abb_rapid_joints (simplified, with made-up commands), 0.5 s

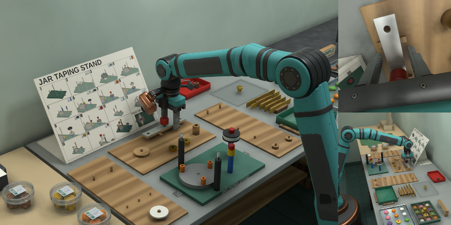R joints 11 18 92 0 69 -90, 811 -140 14, 0 1 -100, -98 18 0, 48. Base. Camera -201 1247 997, 52 -71 -48, -81 -59 0
MoveAbsJ [10.7,18.5,92.4,0.4,69.0,-90.2], v10, fine, tool0;
g_MoveTo 48.2;
Set_base [0.0,0.0,0.0];

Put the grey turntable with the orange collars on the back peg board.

MoveAbsJ [10.4,16.0,85.9,0.4,77.9,-89.8], v150, fine, tool0;
